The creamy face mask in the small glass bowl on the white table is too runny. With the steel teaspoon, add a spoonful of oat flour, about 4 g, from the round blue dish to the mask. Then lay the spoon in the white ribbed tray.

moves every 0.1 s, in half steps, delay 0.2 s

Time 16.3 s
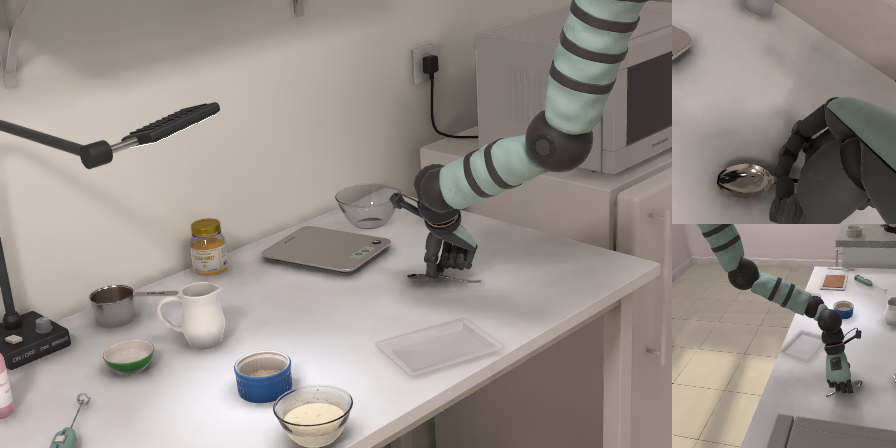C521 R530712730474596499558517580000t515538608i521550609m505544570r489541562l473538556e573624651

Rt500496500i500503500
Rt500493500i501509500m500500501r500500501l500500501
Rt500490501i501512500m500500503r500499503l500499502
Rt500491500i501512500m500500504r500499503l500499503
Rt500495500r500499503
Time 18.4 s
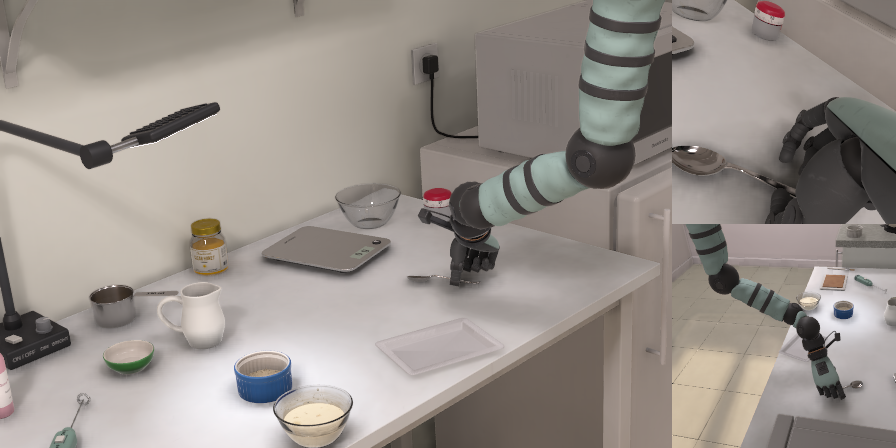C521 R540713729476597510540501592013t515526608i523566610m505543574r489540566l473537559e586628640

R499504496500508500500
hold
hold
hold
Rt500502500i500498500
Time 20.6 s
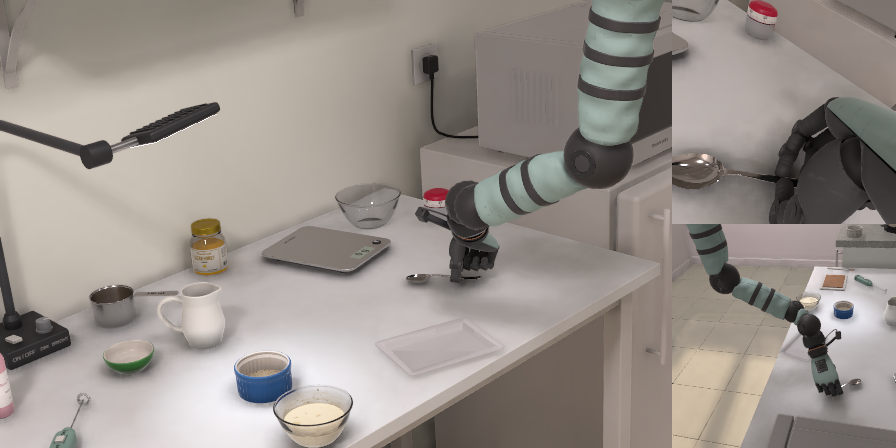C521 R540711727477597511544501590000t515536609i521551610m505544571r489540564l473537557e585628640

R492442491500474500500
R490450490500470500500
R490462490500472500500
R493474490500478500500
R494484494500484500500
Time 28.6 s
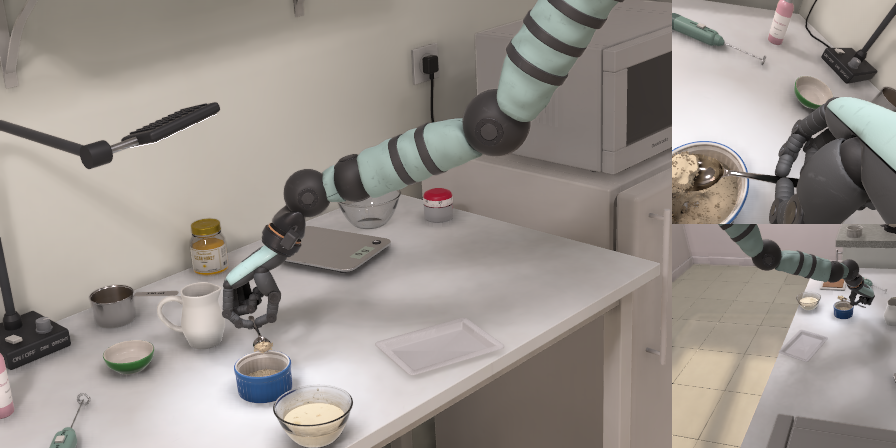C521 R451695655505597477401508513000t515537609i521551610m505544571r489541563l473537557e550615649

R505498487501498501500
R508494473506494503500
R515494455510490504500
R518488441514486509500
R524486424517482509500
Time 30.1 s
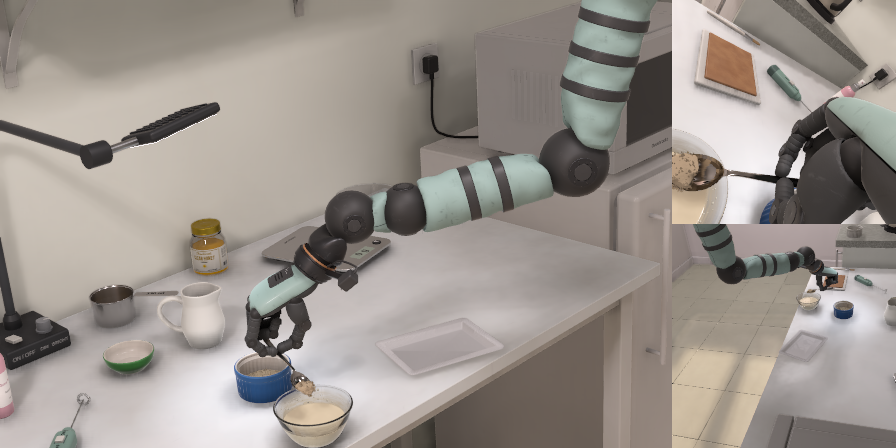C521 R462688617490599506402492480000t515537609i521551610m505544571r489541563l473537557e575626630

R499500501
hold
hold
R501496499510500504500
R503490497520500509500
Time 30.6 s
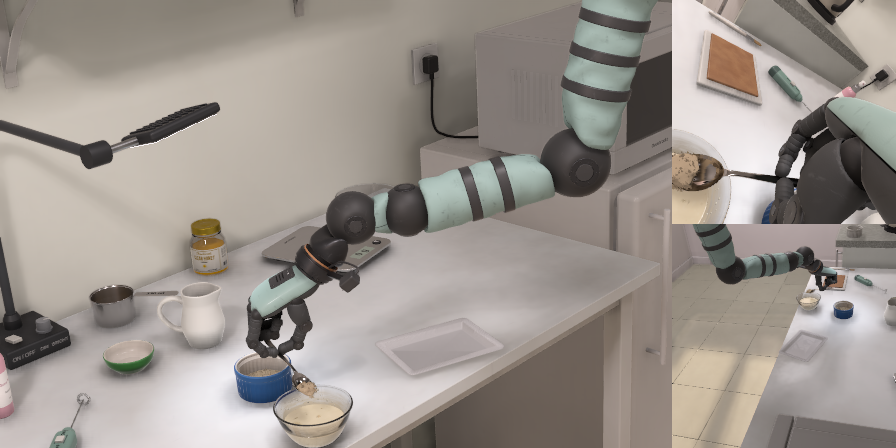C521 R462688617490599506402492480000t515536609i521551610m505544571r489541563l473537557e575626630

R507486493525502512500
R507484493529502516500
R509486489532502516500t503505497l500501499
R509486489534502518500
R509484486532502519500
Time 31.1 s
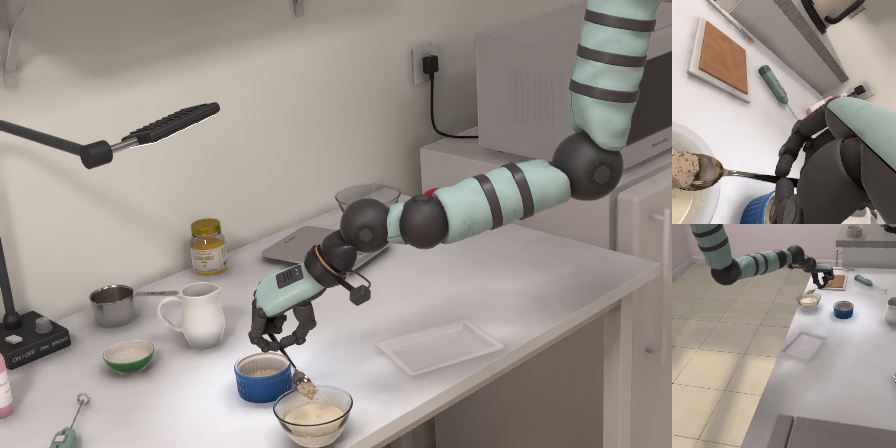C521 R463685617481595524403486479000t515537609i521551610m505544571r489541563l473537557e579627627

R512486486531502518500
R512488486532502516500
R512488483532502519500
R512490480532502519500
R515492481531502518500
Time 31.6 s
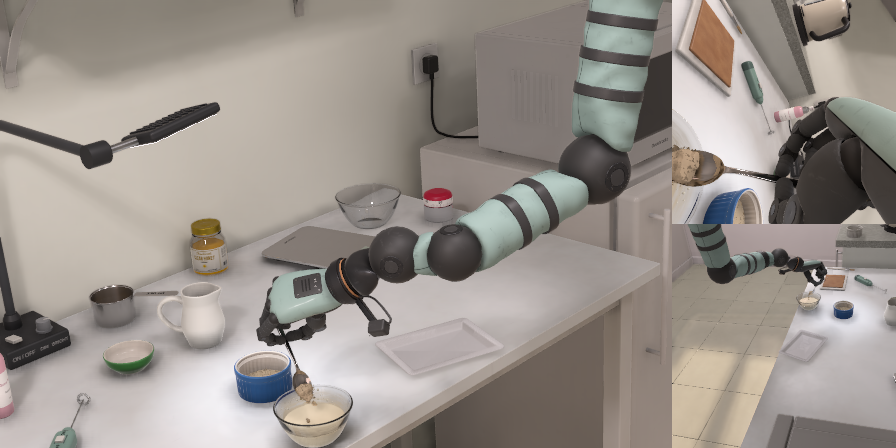C521 R466680614466577553406476475000t515536609i521551610m505544571r489541563l473538556e580627623

R513492479529502519500
R513494479529500519500
R512494480527500516500
R509496486520500512500
hold
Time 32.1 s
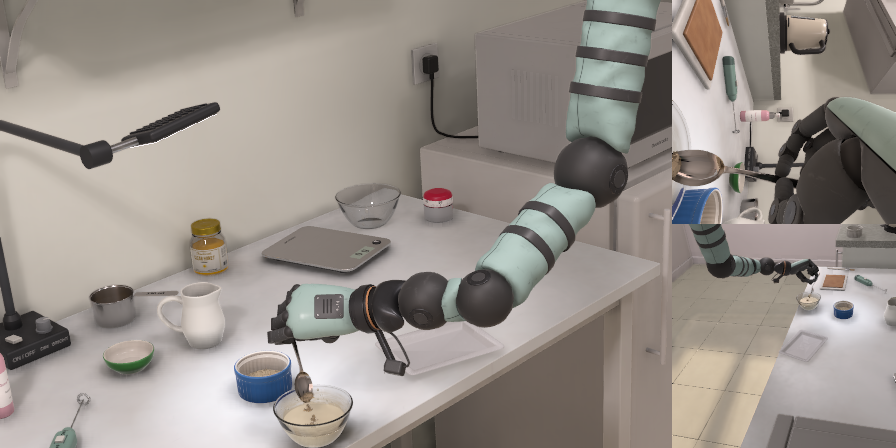C521 R469677609455552572411468467000t515536609i521551610m505544571r489541563l473538556e577625615

R501500499
R500500500500502500500
hold
hold
hold
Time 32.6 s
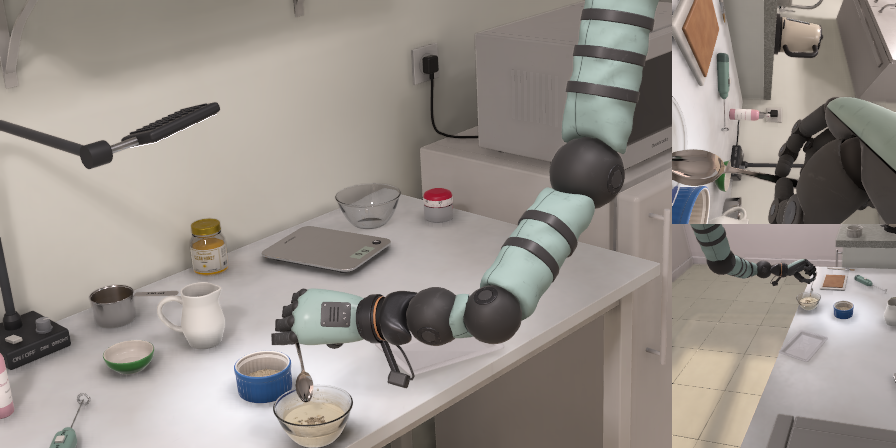C521 R470676608453545576412467466000t515536609i521551610m505544571r489541563l473538556e575624611

R496492510499502499500
R490484521492504497500
R481486541483508494500
R473494559480512491500
R466500571476516490500
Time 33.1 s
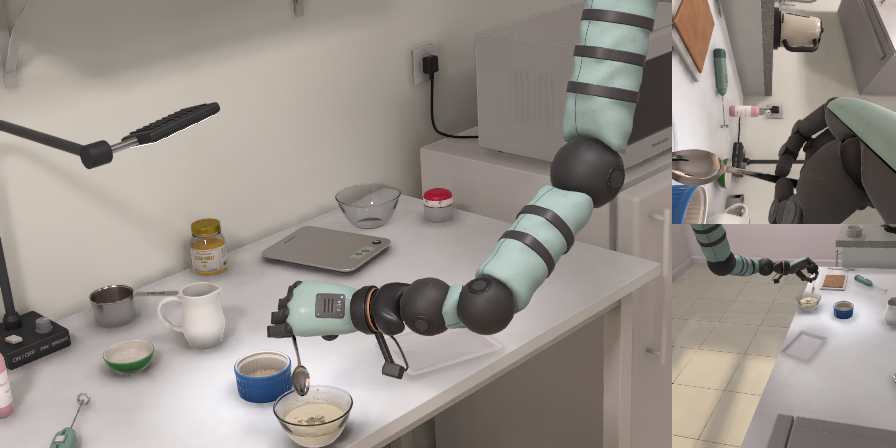C521 R468674611456550575411467469000t515536609i521551610m505544571r489541563l473538556e575625613

R464502573472516488500
R464504576472516488500
R464508576472516488500
R463510577472516488500
R464512576472516488500
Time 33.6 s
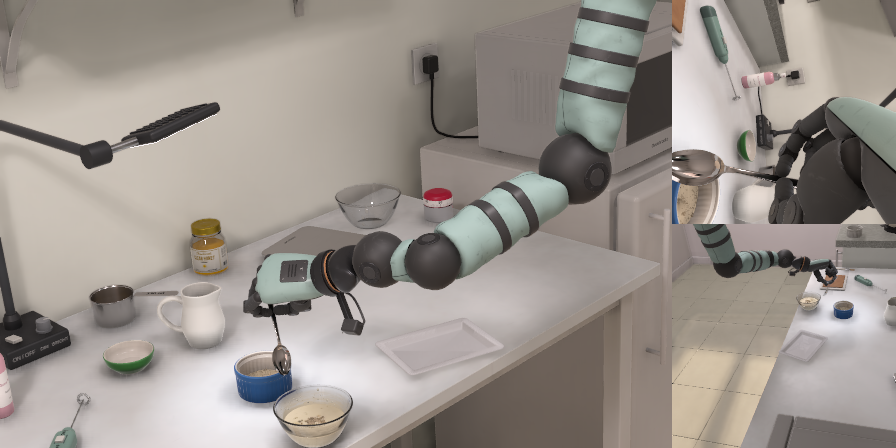C521 R460676631473571565404472491000t515536609i521551610m505544571r489541563l473538556e572625619

R467512570473516490500
R470512562478514491500
R478508546483510494500
R488506531490506496500
R494502514
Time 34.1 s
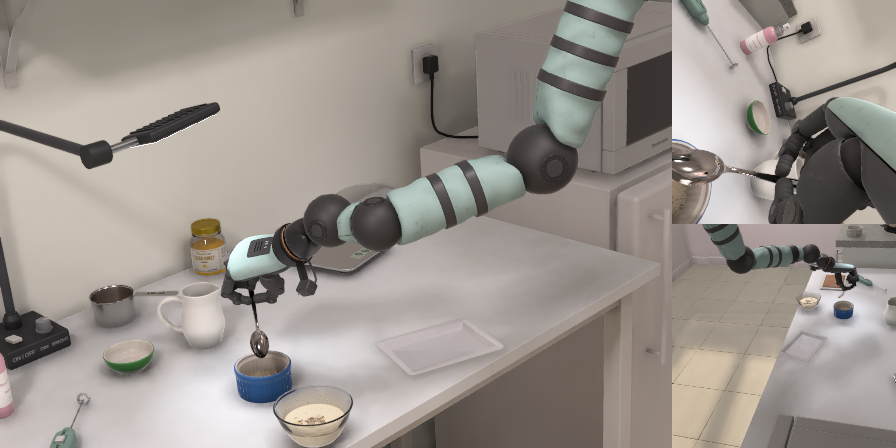C521 R451680649489586549402482510000t515536609i521551610m505544571r489541563l473538556e562622624

R498500504
R501500499500500500500
hold
R499500499
R496500498508496503500
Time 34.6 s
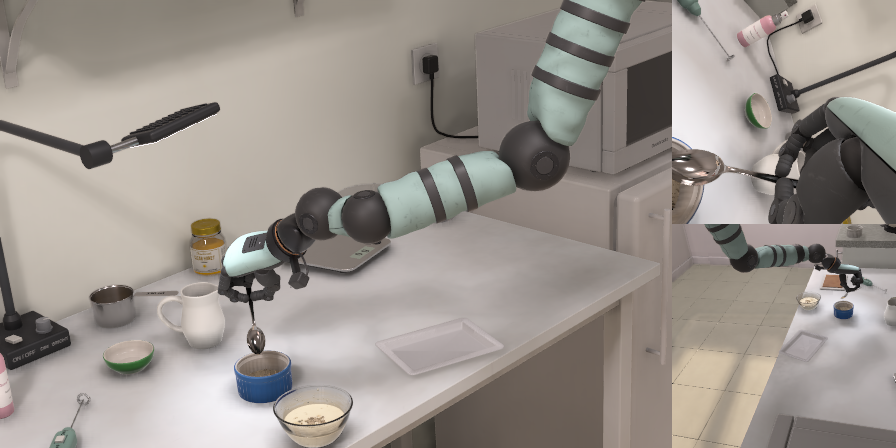C521 R451680652491588547402484513000t515536609i521551610m505544571r489541563l473538556e560621626

R494502500518494507500
R494506500527492508500
R492506500531490509500
R492510497532488511500
R496520498532490511500
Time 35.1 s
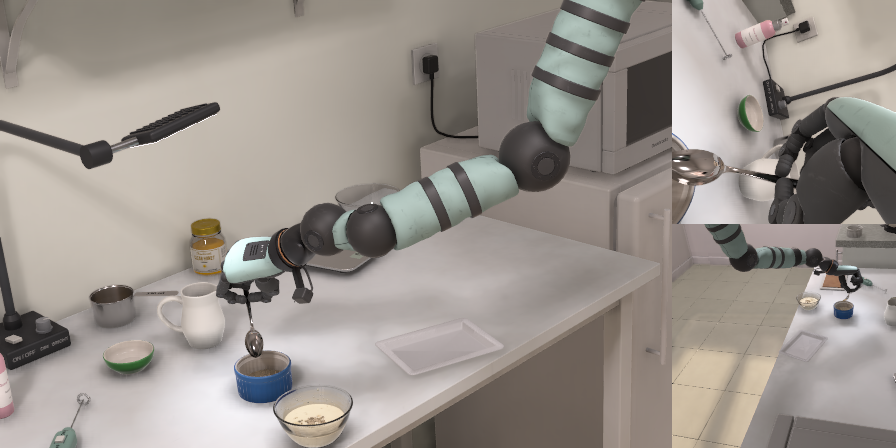C521 R449681652485579559403478505000t515536609i521551610m505544571r489541563l473538556e559621625

R497530497527494508500
R497536497517498506500
R499536499506498503500
R499534501496498498500
R498526504486500494500
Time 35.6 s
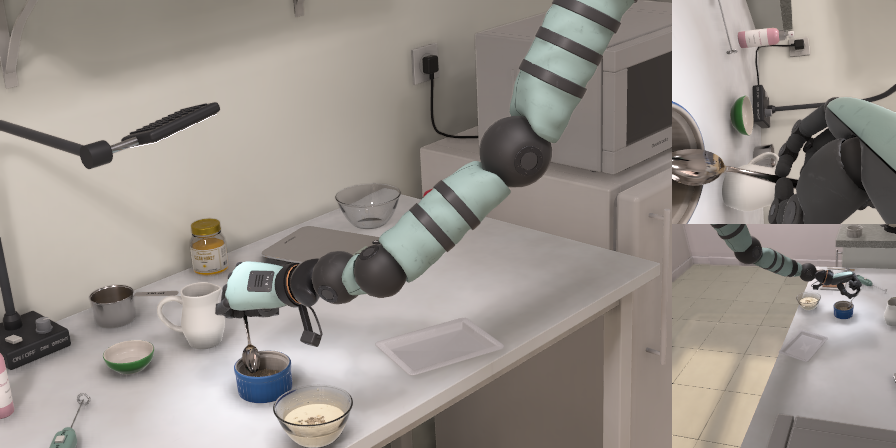C521 R447687652475562574405471493000t515536609i521551610m505544571r489541563l473538556e552618620

R494516506477502494500
R497514506472500494500
R497512503472500494500
R499514501472500494500
R497514497472500494500
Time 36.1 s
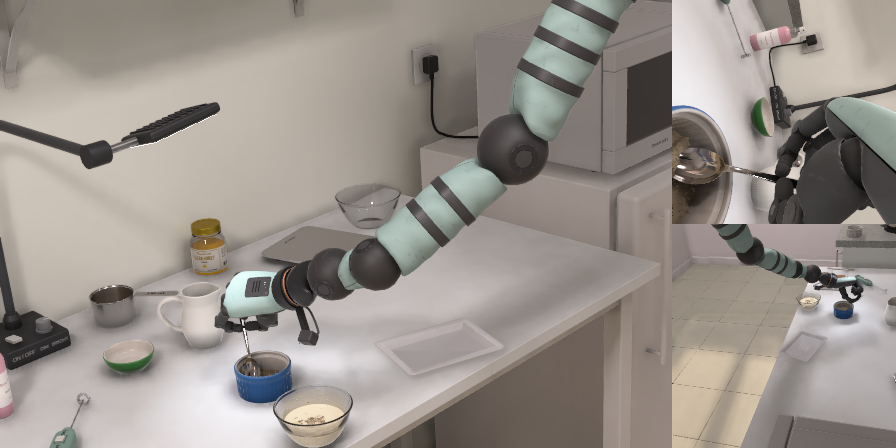C521 R447693653478575562403474497000t515536609i521551610m505544571r489541563l473538556e552618623

R500516497472500494500
R502516493472498494500
R504516496472500494500t502506498i500494497m500500499
R506516497473500492500
R501510501473500495500
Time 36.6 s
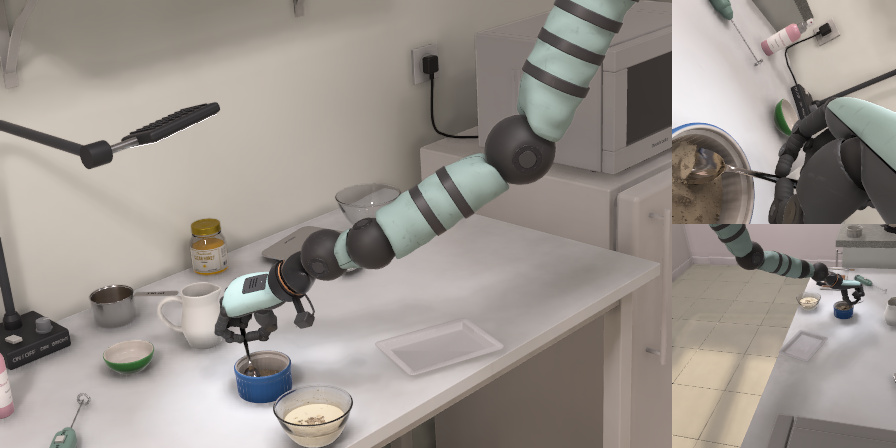C521 R447698651483590540402481503000t515536609i521551610m505544571r489541563l473538556e555620629

R500504508472500494500
R498500513472500494500
R497496514472500494500
R501496513470500492500
R501492516469500494500
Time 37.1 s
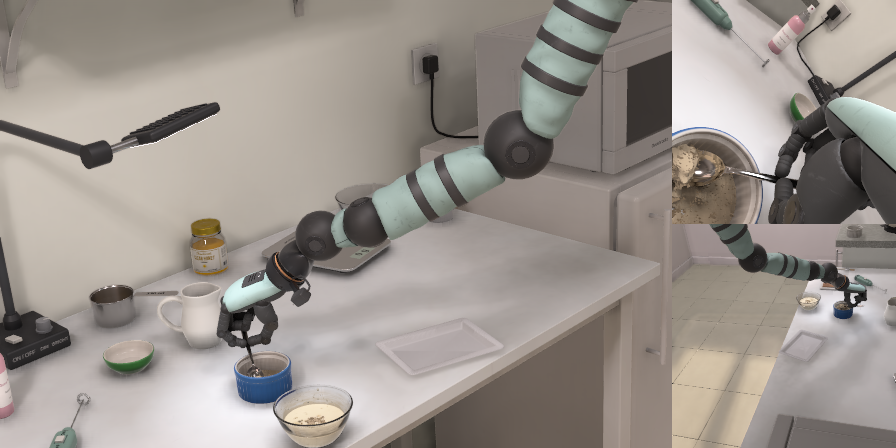C521 R447700651489598515401488508000t515536609i521551610m505544570r489541563l473538556e556620635

R502488517466500494500
R502482517465500492500
R503480514472500494500
R501482510479498495500
R503492503487498495500
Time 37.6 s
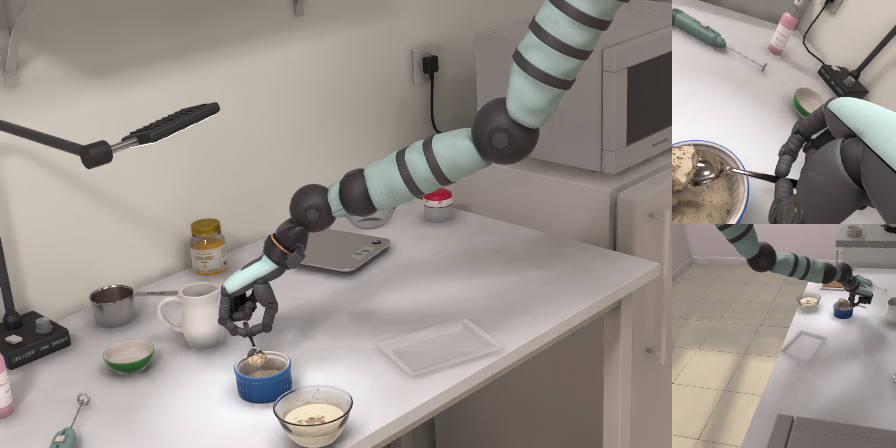C521 R448697655496599485401497510000t515536609i521551610m505544570r489541563l473538556e552617645

R500496503496500498500
hold
Rt502505497i500495496
hold
hold
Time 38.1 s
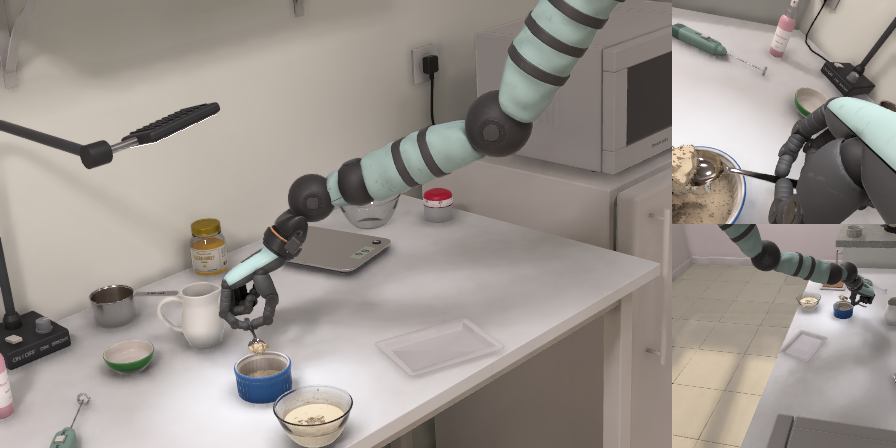C521 R449695655498598478400500510000t515536609i521551610m505544570r489541563l473538556e550615649

hold
hold
hold
R503498489504498499500
R509494472509494497500
